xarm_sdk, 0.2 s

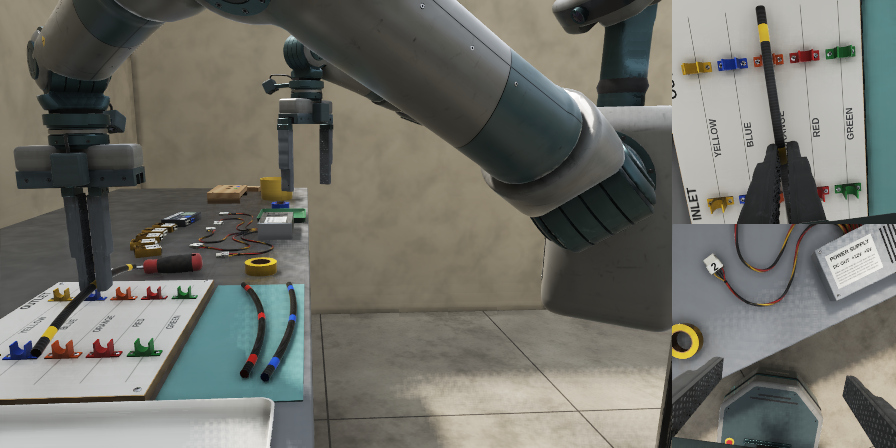R 602 13 149, 0 0 -100, 0 -100 0, 128. L 589 501 74, -1 -1 -100, -80 -60 1, 9. Camera 40 837 263, 50 -84 -20, -86 -51 0
right.set_servo_cartesian([602.5, 12.7, 148.8, 179.8, 0.0, 0.0])
right.set_gripper_position(850)
left.set_servo_cartesian([588.8, 500.9, 74.2, 179.1, 0.2, -53.2])
left.set_gripper_position(57)

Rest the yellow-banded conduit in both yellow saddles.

right.set_servo_cartesian([602.6, 12.7, 148.7, 179.9, 0.0, 0.0])
left.set_servo_cartesian([646.2, 531.1, 72.1, 180.0, 0.1, -55.2])
left.set_gripper_position(3)
